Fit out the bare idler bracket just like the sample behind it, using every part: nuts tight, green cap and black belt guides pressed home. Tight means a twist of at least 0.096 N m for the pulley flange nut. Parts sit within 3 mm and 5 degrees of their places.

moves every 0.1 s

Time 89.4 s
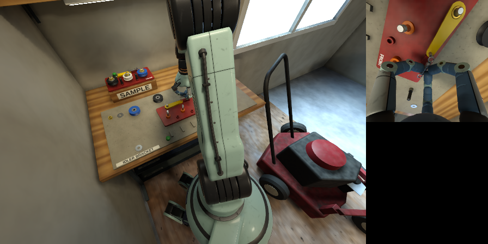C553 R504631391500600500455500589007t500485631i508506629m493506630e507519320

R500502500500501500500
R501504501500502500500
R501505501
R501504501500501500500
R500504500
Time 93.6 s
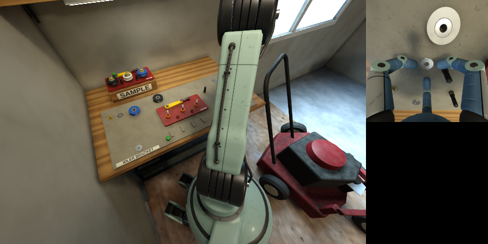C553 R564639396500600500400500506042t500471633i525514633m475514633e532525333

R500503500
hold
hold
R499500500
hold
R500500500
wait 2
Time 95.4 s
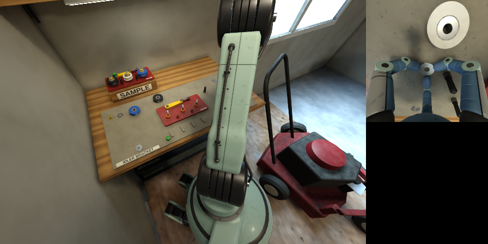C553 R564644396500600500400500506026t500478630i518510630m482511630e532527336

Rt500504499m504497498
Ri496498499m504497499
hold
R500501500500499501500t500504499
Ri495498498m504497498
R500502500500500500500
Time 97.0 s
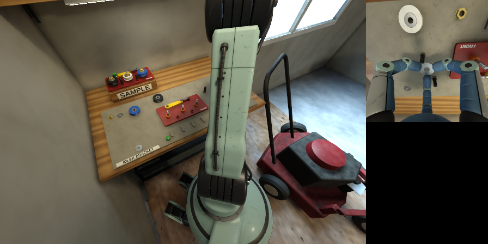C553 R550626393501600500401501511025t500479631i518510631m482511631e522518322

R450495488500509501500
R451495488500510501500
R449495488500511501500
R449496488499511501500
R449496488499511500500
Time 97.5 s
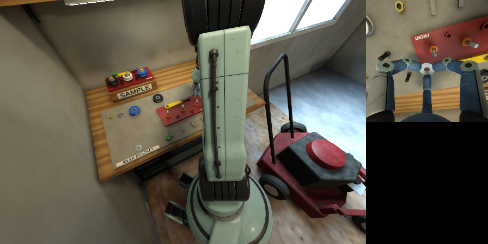C553 R520623386500600500405500531025t500479631i518510631m482511631e512514313

R450495488500511500500
R451495488500510501500
R450496488500510501500
R450500489500509501500
R451506489500508501500
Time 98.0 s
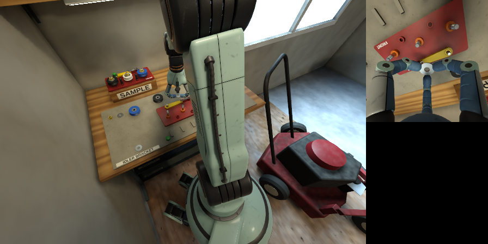C553 R493621380501600500413501549025t500479631i518510631m482511631e506513307

R461514491500506501500
R475522495500504501500
R487523498
R496514499500501501500
R500506499
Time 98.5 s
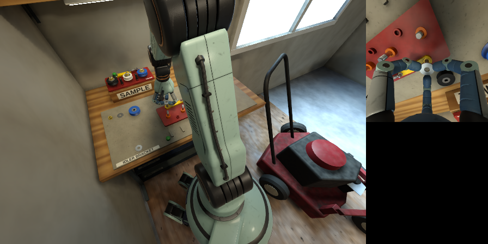C553 R480630377500600500416500554025t500479631i518510631m482511631e501516310

R501502500
hold
hold
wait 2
R500501500
R499503500
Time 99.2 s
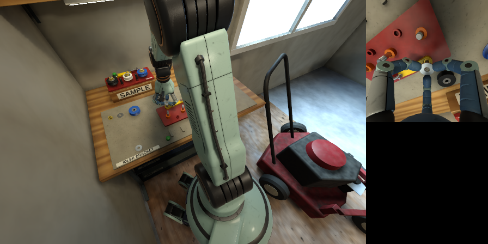C553 R480631377500600500416500555025t500479631i518510631m482511631e501516311

R499505501
R500506501
R500506500
R500505500
R500504500
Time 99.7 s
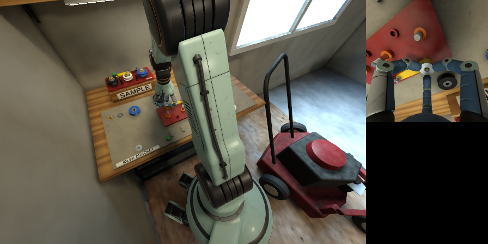C553 R480633378500600500416500555025t500479631i518510631m482511631e500517312

R500503500
R500504500
R500505500
R500506500
R500506500i495499497m505498497
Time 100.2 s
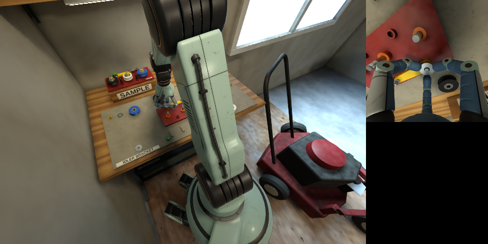C553 R480636378500600500416500555025t500479631i518510631m482511631e500518314

R500505500
R500504500
R500503500
hold
hold
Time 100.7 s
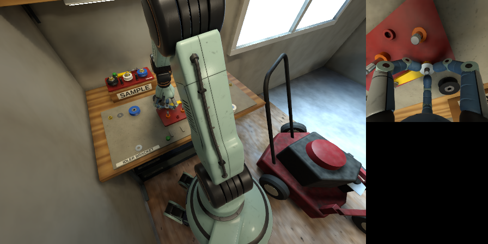C553 R480638378500600501416500555026t500479631i517512631m483511631e500518315

R500500500
hold
hold
Ri496496498
hold
hold
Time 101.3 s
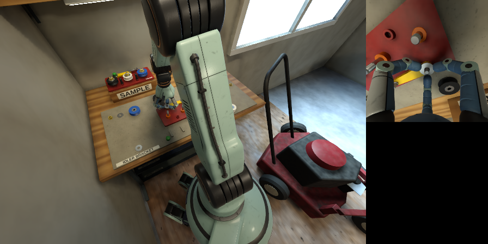C553 R480638378500600500416500555025t500479631i517512631m483511631e500518314

R500500500t500501499i498498499m502498499
R500499500t500500499i500500499m500499500
Rt500498500i502501500m498501500
R500499500t500496500i503502500m497502500
R500497500
R500493500t500497501i503501501m497501501
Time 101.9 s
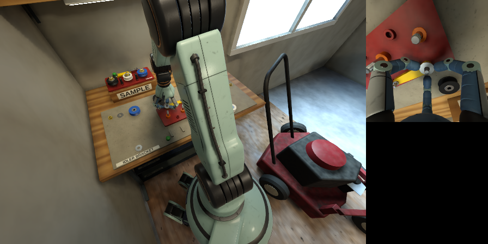C553 R480637378500600500416500555031t500476631i520513631m480512631e500518314

R500484500t500498501m497501501
R500475500i502500501
R500468500i502500501m498501501
R500466500m499500501
R500473500499500500500
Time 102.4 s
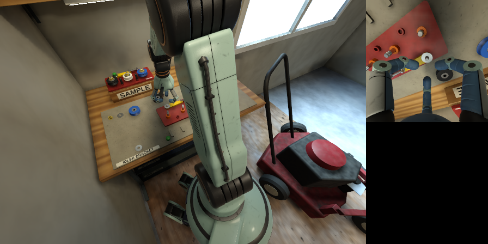C553 R480625378500600501416500555036t500474632i522513632m478513632e503514307

R500484500
R500493500
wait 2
Rt500500501i501500501
Rt500493506i506504506m494503506
Rt500480513i521512514m480512514
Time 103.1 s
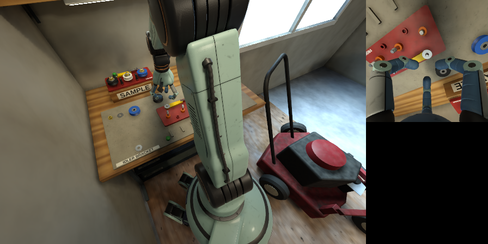C553 R480619378500600500416500555037t500473633i523513633m477513633e503514306

Rt500459515i533519515m467519515
Rt500457509i538522509m462522509
Rt500467501i529517501m470517501
Rt500481498i518510498m482510498
hold
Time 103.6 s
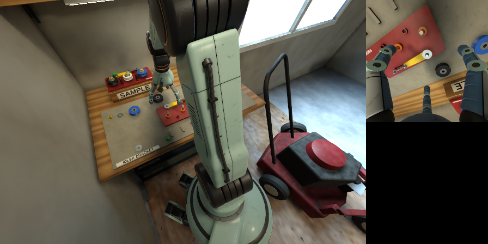C553 R480619378500600500416500555141t500422647i568539648m432539648e503514306

Ri503502499m497502499
Rt500505500i495497500m505498500
R500499500t500513500i489494500m510494500
R500498500m510494500
R500497500t500510499i491495499m509495499
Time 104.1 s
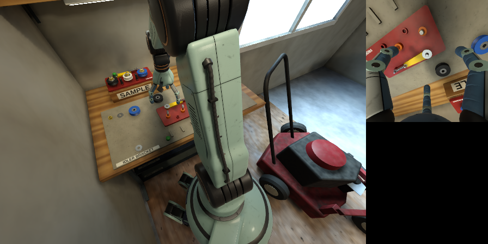C553 R480618378500600500416500555124t500430647i561535647m439535647e503513305

R500496499t500506499i491495499m509495499
R500495497t500505500i490495500m509495500
R501495495t500505500i490494500m510494500
R501496492t500506500i489494500m511494500
R501496490t500508500i490494500m510494500
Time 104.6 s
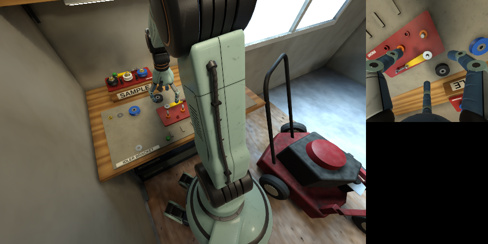C553 R480616375500600500416500555096t500439647i546527647m454527647e504512303

R501498487500499500500t500508500i490494500m510494500
R501500486500498500500t500509500i490494500m510494500
R501501485500498500500t500508500i490494500m510494500
R501502483500497500500t500509500i490494500m510494500
R501503481500496500500t500511500i490494500m511494500
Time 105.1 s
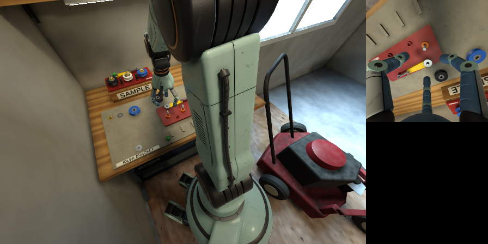C553 R481616367500600500414500551065t500452647i532518647m468518647e506510296

R502504480500496500500t500512500i490494500m511494500
R502504480500495500500t500512500i490494500m510494500
R502505480500495500500t500512500i495497500m505497500
R501506480499495500500t500512500i496498500m504498500
R501506480499495500500t500501499i498499499m503499499
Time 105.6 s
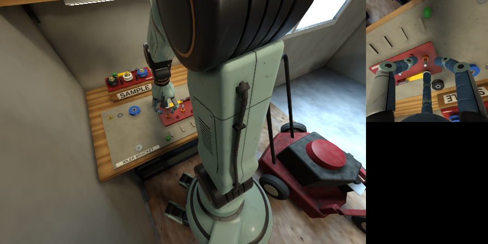C553 R482619356500600500410500543037t500471647i522513647m478512647e509508289

R501505480500494500500t500503499i493496498m507496498
R502505479500494500500i499499500m501499500
R502506479500494500500t500507499i496498498m504497498
R502506480500495500500t500508498i494496497m506496497
R501506480499495500500t500503501i502501501m497502501
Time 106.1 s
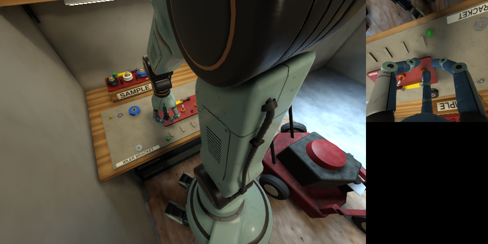C553 R482622344500600501406500533023t500477645i515509644m485508644e512507282

R501507480499495500500t500499501i501501501m498501501
R501508480500495500500t500499502i505503503m494504503
R502509481500495500500i503502501m497502501
R502510482500496500500
R501511484500497500500
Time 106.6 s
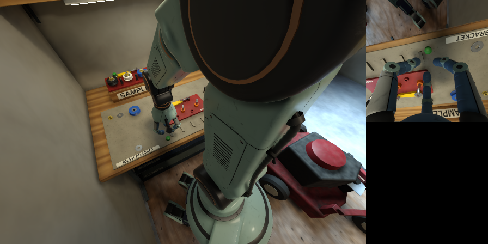C553 R483626335500600501403500526031t500476647i520512647m480512647e515507278

R500511488499498500500
R500511492499498500500
R500509496
R500508498
R500506499
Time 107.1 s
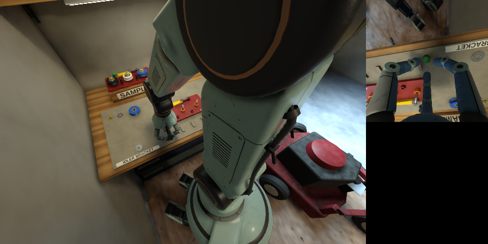C553 R483632331500600500403500523032t500476647i520512647m479512647e515507279

R500503500
R500501500
hold
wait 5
R501506500
R502512500
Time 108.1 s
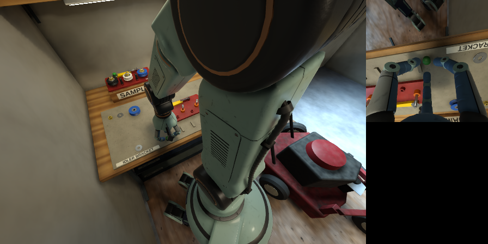C553 R483634331500600500403500523032t500476647i520512647m479512647e514507281

R501514500
R500513500t500504500i497498500m503498500
R500508500t500504498i495497498m505497498
R500504500t500503500i497498500m503498500
R500502500t500505498i495497498m505497498
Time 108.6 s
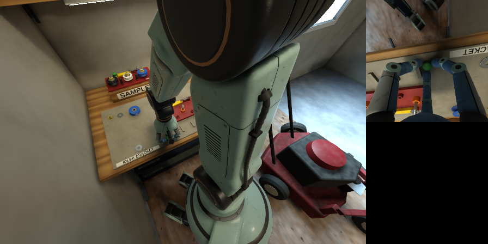C553 R484639331500600500403500523023t500480646i517510646m483510646e511508285

Rt500499501i501501501m499501501
Rt500504499i495497498m506497498
Rt500503501i498499501m502499501
hold
Rt500500499i500500501
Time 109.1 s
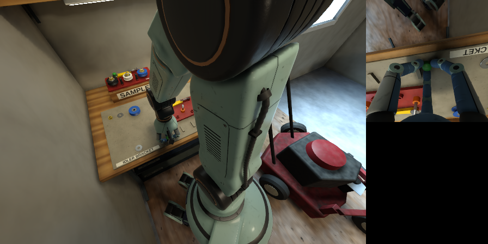C553 R484639331500600500403500523018t500483647i515509646m485509646e511508285

Rt500504497i493496496m507496496
Rt500509495i487492492m513492492
Rt500511495i486491491m514492491
Ri487492492
Rm512494493
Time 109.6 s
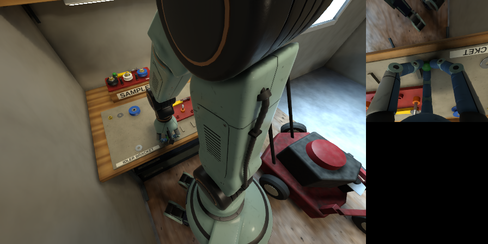C553 R484639331500600500403500523014t500484645i513508645m488507645e511508285

hold
hold
R500495500
R500489500
R500480500
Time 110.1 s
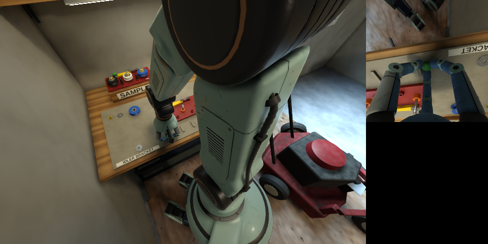C553 R484636331500600500403500523014t500484645i513508645m488507645e512507283

R500471503
R499467515500501500500
R498468529500504500500
R496475543500508500500
R495485551500510499500
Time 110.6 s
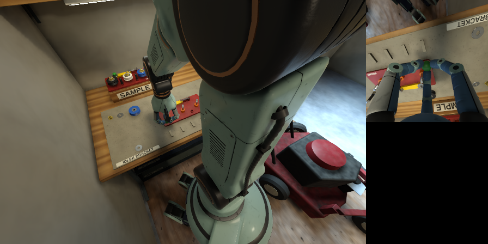C553 R482621345499600500405500531014t500484645i513508645m488507645e514507280

R495491554500512499500
R496494555501513500500
R496499554501513500500
R496505551501512500500
R496517541501509500500m511493494
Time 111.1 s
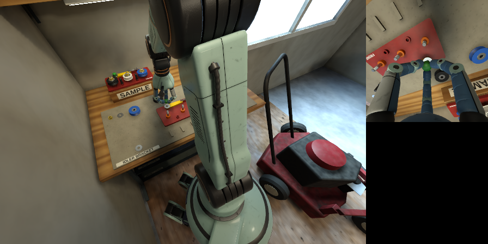C553 R481620374500600499414500551014t500484645i513508645m488507645e505512301

R497525525501506500500
R499520510
R500511502
R500504499
hold
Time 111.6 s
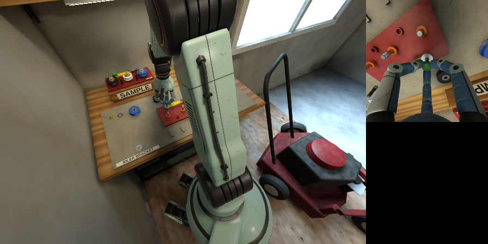C553 R480628378500600500416500555014t500484645i513508645m488507645e502516310

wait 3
R500501500
R500504500
R500506500i488491492
R499506500
R499505499
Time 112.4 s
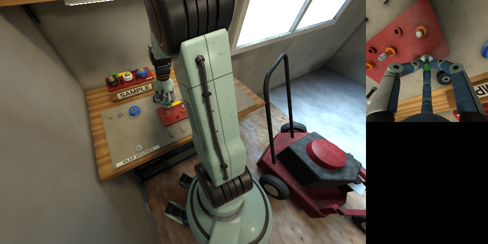C553 R480629378500600500416500554014t500484645i513507645m488507645e501516311

R500504499
R500503500
R500504500
R500504500
R500505500
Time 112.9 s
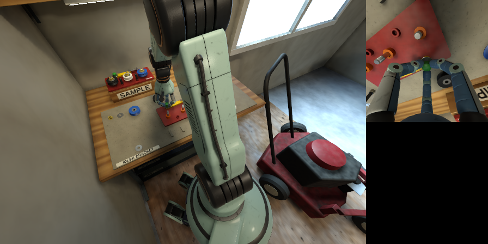C553 R480632378500600500416500555014t500484645i513507645m488507645e501517312

R500505500
R500505500
hold
hold
hold
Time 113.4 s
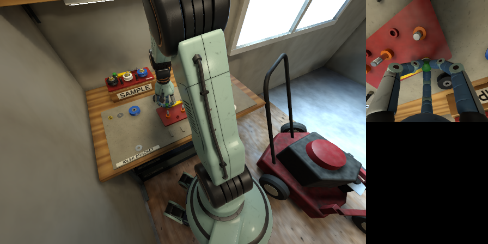C553 R480633378500600500416500555015t500483646i513507645m487507645e500517312

Rt500505498i494496497m506497497
R500500500t500499500i499500500m501500500
Rt500498500i502501500m498501500
R500500500t500497500i502501500m497501500
R500499500
R500498500m499501500
R500494500t500499500i501501500m498502500
R501490500t500498500i503502501m497502501
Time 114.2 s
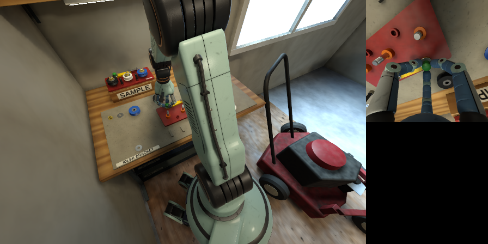C553 R480632378500600500416500554021t500480646i515508645m484509645e501517312

R501489500t500498501
R500491500i503502502m497502502
R500495500m498501501
hold
hold
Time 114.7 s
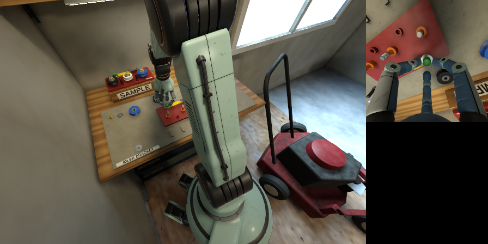C553 R480628378500600500416500555028t500478647i519511647m481511647e502516310

hold
Rt500505500i496498500m504498500
hold
Rt500505500i495497500m504498500
Rt500505500i495497500m504497500
Rt500505500i495497500m504497500
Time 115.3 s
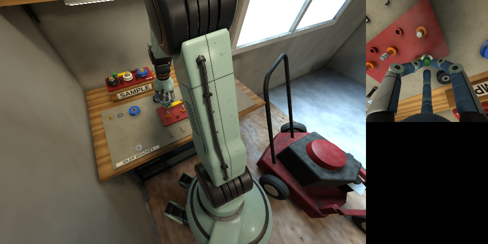C553 R480628378500600500416500555015t500485647i513508647m485508647e502516310

Rt500505500i495497500m504497500
Rt500505500i495497500m505498500
Rt500505500i495497500m505498500
Rt500505500i495497500m505498500
Rt500505500i495497500m505497500
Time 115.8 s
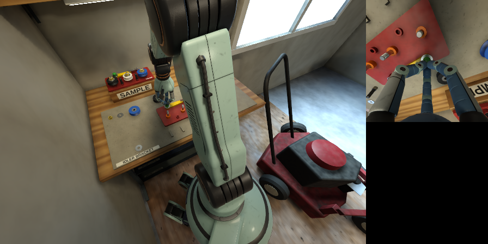C553 R480628378500600500416500555002t500492647i507504647m491505647e502516310

R500501500t500504500m505497500
R500504500t500504498i495497497m504497498
R500507500t500506497i492495495m507496496
R501508500
R501510500499500500500t500509496i489493494m509495494
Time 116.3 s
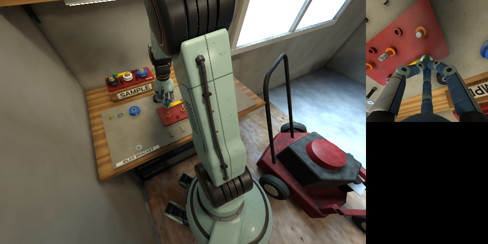C553 R480629378500600501416499554000t500493647i507504648m493504647e501516311

R501513500
R501516500m509494495
R501518500i489493494
R501519500
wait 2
R502515501t500506497i491494495m508495496
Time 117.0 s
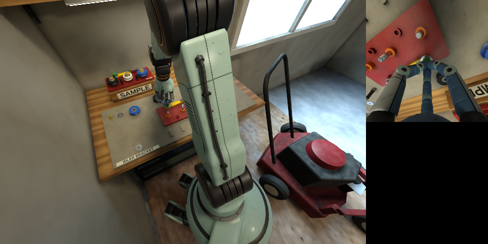C553 R480629378499600500416499554000t500493647i507505648m493505647e501516312

R505510503t500498499i499499498m500499498
R513504508500499499500t500489499i508504499m492504499
R524497515500497499500t500486500i510505499m488506500
R536494522500493499500i506504498
R544493528500489499500i497498496
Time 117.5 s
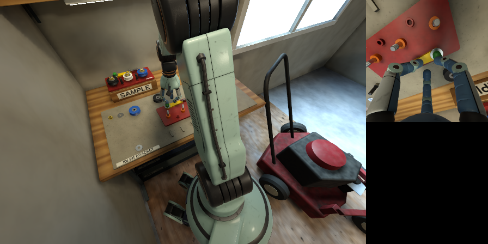C553 R489628383500600499413500550025t500481647i520512648m484509647e504516313

R547494530500487500500i498499498
R547494530501485500500i499499500
R547495529501483499500
R548495530501483499500
R548496531500484499500
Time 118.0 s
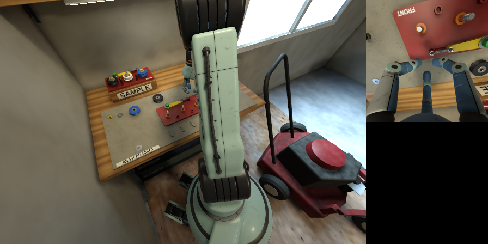C553 R512625397499600500404500527026t500479647i519510647m482511647e511520323

R546497530500485499500
R542500527501489499500
R534504521501493500500
R520506513500496500500
R507506505
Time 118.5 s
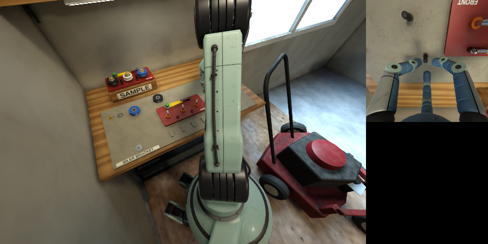C553 R534625411499600499400499506026t500479647i518510647m481511647e520526334

hold
hold
R500501500
hold
hold
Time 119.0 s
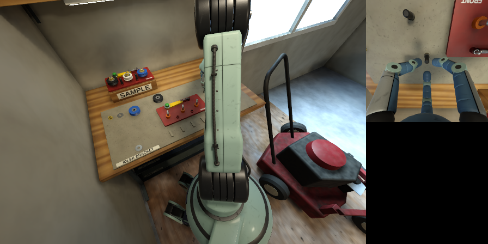C553 R534626411500600500400500506026t500479647i518510647m481511647e520526335

hold
R500505500
R501510500
R501514500
R500515500
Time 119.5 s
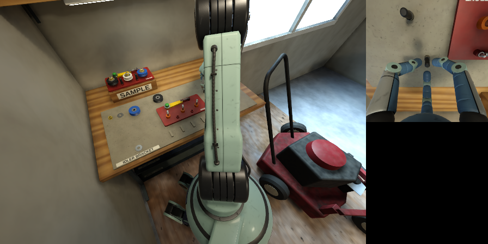C553 R535631411500600499400500506026t500479647i518510647m481511647e520527336

R500514500
R500512501t500504500i496498500m504498500
R500508500t500505498i494497497m506496497
R500504500t500503500i497499500m503498500
Rt500506498i493496497m508495497
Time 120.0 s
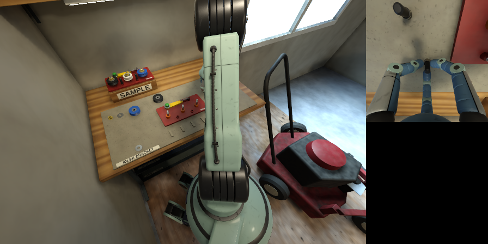C553 R535635411500600500400500506017t500483646i514508645m486508646e520529338

Rt500499501i502501501m499501501
Rt500504498i495497497m506497497
Rt500508496i490494495m510494494
Rt500514493i482490490m517490489
Rt500512494m515491490
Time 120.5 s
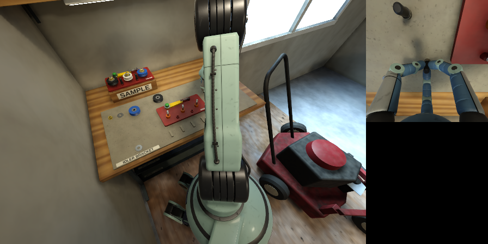C553 R535635411500600500400500506007t500488644i510506644m491505644e520529338

Rm515492491
Ri486492491
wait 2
R498497498
R496493495
R492489489
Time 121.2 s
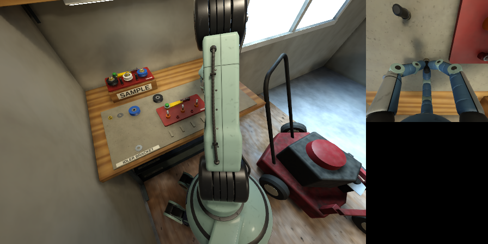C553 R534634411500600500400500506006t500488644i509506644m491505644e520528337

R486487482
R479484474
R475482468
R472482464
R471482462
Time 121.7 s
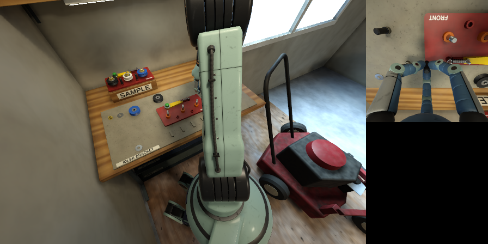C553 R522625396500600500400500506006t500488644i509506644m491505644e514518322

R470483462
R470482461
R470482461i486490490m515493491
R470483462500500500500
R469486461
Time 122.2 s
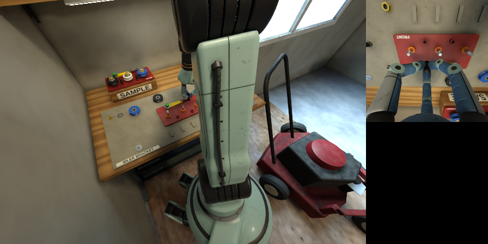C553 R506616375500600501400500506006t500488644i510505644m491505644e509510299

R470490462
R475503468
R483518478
R490528489
R496531497
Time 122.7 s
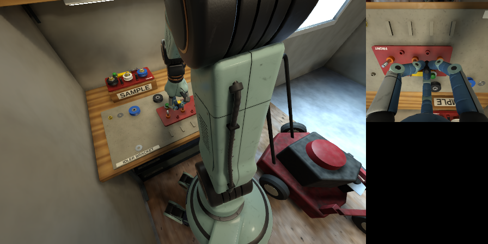C553 R494620361500600501400500506006t500488644i510505644m491505644e509509291

R500522500
R500511500
hold
hold
hold
hold
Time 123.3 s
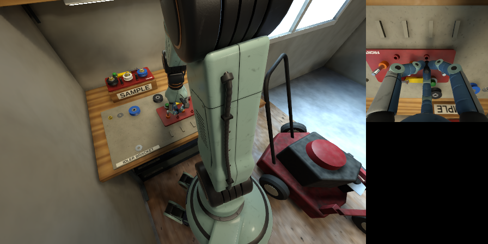C553 R494627361500600500400500506006t500488644i510505644m491505644e508509294

hold
R501501500
R501504500
R501506500
R501506500
R501505500
